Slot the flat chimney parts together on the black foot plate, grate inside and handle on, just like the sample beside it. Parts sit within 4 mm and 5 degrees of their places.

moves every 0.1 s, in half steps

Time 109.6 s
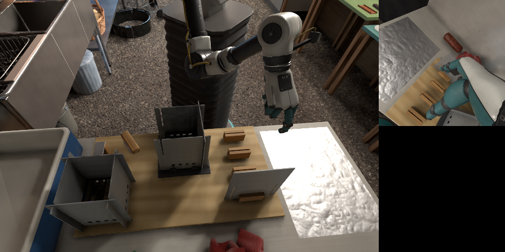C551 R559615349500598519529518406092t515493624i523597627m506603625r490540566l478539560e509614407

R488502473492502519500t500514501i500493499m500489500
R483506455488504528500i500496498m500488500
R480506444484506533500i500494499m500488500
R478508442484506535500i500489500m500488500
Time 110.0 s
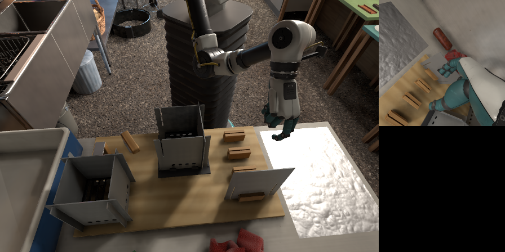C551 R554617338481598511522515404068t515505626i523588626m506587626r490540566l478539560e516613406

R477508439483506537500t500501498i500488500m500488500
R478510442483504537500t500508499i500489500m500488500
R483512441481504537500t500510500i500488500m500488500
R488518444481506537500t500511500i500495500m500494500
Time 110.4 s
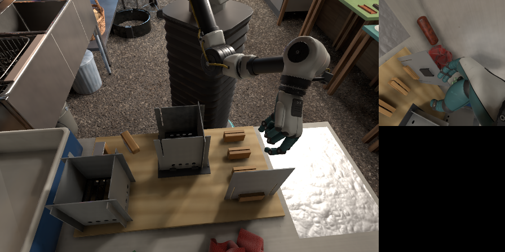C551 R549619325457590502515509402045t515512624i523573626m506572626r490540566l478539560e523609405

R492520445481506537500t500511500i500494500m500496500
R496524446483504537500t500510500
R499524449483504537500t500502499i500495499m500497499r500500499l501501499
R500522457485504531500t500504500i500499500m500499500r499500500l501500500
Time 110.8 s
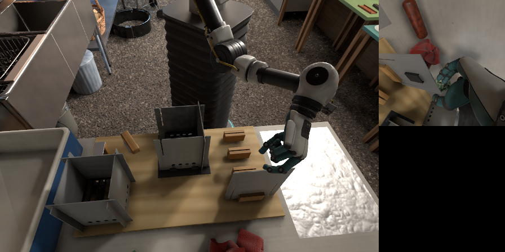C551 R548624314435576495510502401032t515521624i523568625m506569625r490540566l479539559e531604404

R501516469487502522500t500503499i500498499m500498499r500500499l500500499
R499506485492500510500t501508499i500497499m500497499r500500498l500500498
Rt500501500i500499500m500500499r501500500l500501500
R500496502i500502501m500502501r500500501l500500501
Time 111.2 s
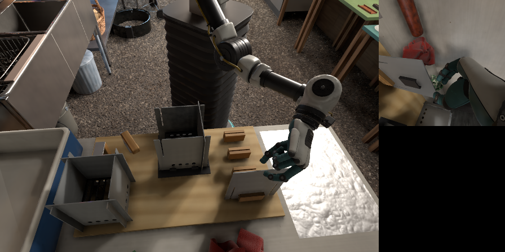C551 R548626310430571492509498400025t515527624i523566625m506567624r490540564l479539558e534601403

R500496502500500500500
hold
Rt500501500i500499500m500499500
R499508504t500502500i500498500
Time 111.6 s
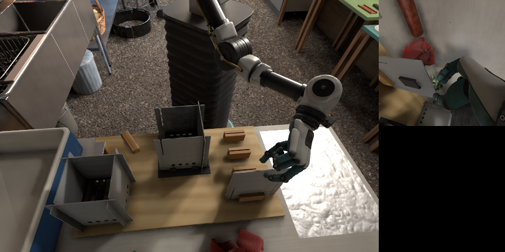C551 R548626310430571492509499400028t515525624i523568625m506569625r490540566l478539560e534601403

R497526503500502502500t501510498i500495499m500495498r500500498l501500498
R497540503t500503499i500498499m500498499r500500501l501500500
R500540502500502500500t501510498i499494499m500494499r500500498l501500498
R500536502t500500501i500499500m500500501r500500501l500500501
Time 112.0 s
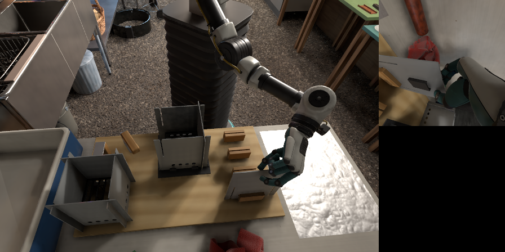C551 R547634310429570494508499400015t516533623i523563625m506564624r490540565l479539558e534601403

R500530502t500508498i500496499m500497499r500501498l500501499
R499520504t499495502i501503501m500502501r500500501l500500501
Rr500500501
hold
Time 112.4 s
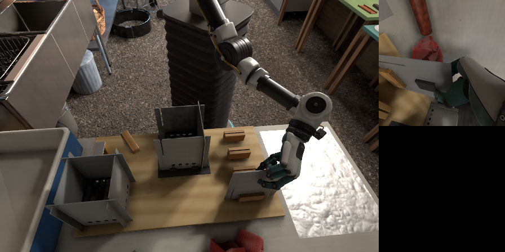C551 R547638310429570494508499400020t515530624i524565625m506565625r490540566l479539559e534601403

Rt500500501i500499500m500499500
R500496502t500506500i500495500m500495500
hold
Rt500506499i500495500m500495500
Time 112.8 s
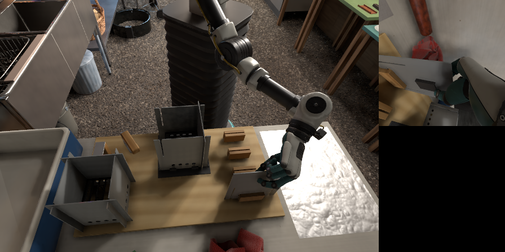C551 R547638310429570493508499400013t515534625i524561625m506561625r490540566l479539559e534601403

Rt500505500i500495500m500495500
Rt500504500i500495500m500495500
Rt500499500i500494500m500495500
Ri500494500m500500499
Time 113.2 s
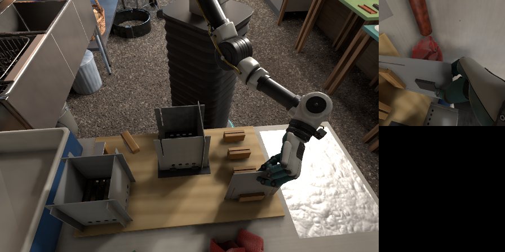C551 R547638310429570493508499400004t514536625i524555626m506555626r490540566l479539559e534601403

Rt501507498i499497499m500498499
Rt502517495i498495497m499495497r500500498l500501498
Rt503524491i497492495m499490496r500500497l501500497
Ri498490495m499491495l501500497
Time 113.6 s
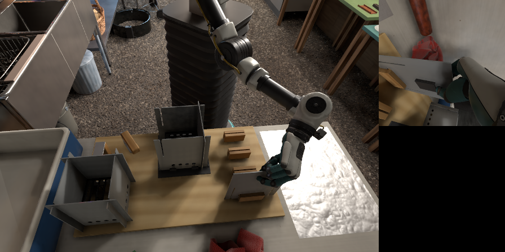C551 R547638310429570494508499400000t514542623i523554625m506554624r490540563l479539557e534601403

Rt502512495i499492497m500494497r500500497l501501498
Rr500500497l501500498
Ri498493497l500500498
Rr500500497l500500498
hold
Rr500501497l500501498
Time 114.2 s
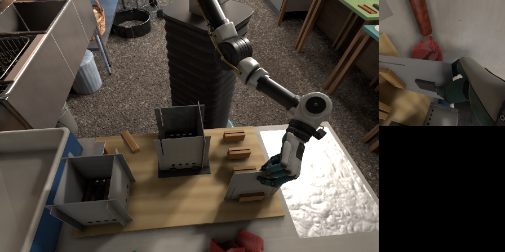C551 R547638310429570493508499400000t514541623i523554625m506554624r490540559l479540553e534601403

hold
R501494506
Rr499501499l500501499
hold
hold
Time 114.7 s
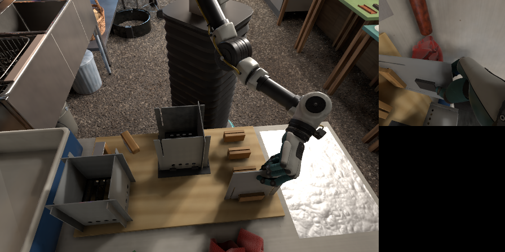C551 R547638310429570494508499400000t514541623i523554625m506554624r490541557l478542552e534601404

R502478502r500501499l500500499
R502460502
R500440502t501514495m499493497r500502499
R499432504t500516494i498492497m499492496
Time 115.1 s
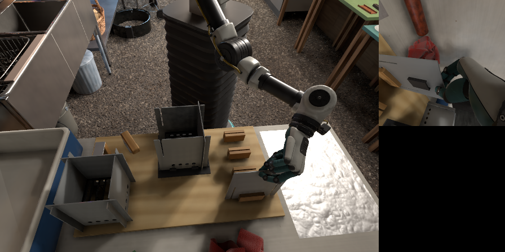C551 R548631310429571493508499400000t516541624i523554625m506554624r490543556l478541551e534601403

R499438504t500518492i498491496
R501452504t499519492i498489495m500493496
R499480506t502515493i499493497
Rt502514494
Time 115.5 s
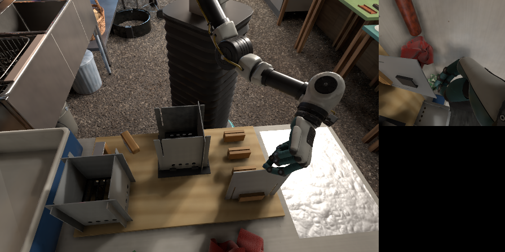C551 R548624310429571493508499400000t516547622i524552624m506551623r490543556l478541551e534600402

R498500502
Ri497492497
hold
Rt501511495i498493497m499496498r500499501l500500501
Rt500499499i499500499m500503500r500498503l501499503
